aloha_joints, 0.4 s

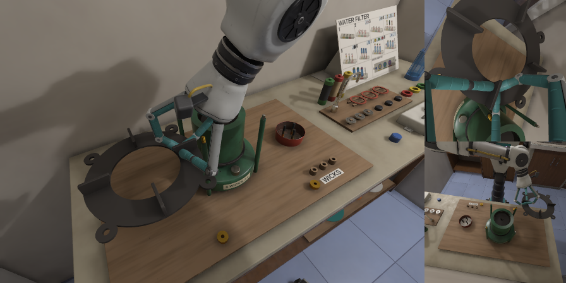R joints 116 13 -96 105 -89 59 -82, 456 217 1028, 29 42 -86, 96 -11 27, 0, tips 0 -8 164, 4 4 166, -5 4 166. Torso joints 303. Camera 182 271 1322, 65 -32 -69, -48 -88 -5
[2.025, 0.226, -1.682, 1.827, -1.555, 1.026, -1.424, 0.00, 0.000, -0.008, 0.164, 0.004, 0.004, 0.166, -0.005, 0.004, 0.166, 0.303]

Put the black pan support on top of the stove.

[1.987, 0.477, -1.674, 1.863, -1.496, 1.049, -1.658, 0.16, 0.000, 0.014, 0.148, -0.022, -0.013, 0.144, 0.021, -0.012, 0.144, 0.304]
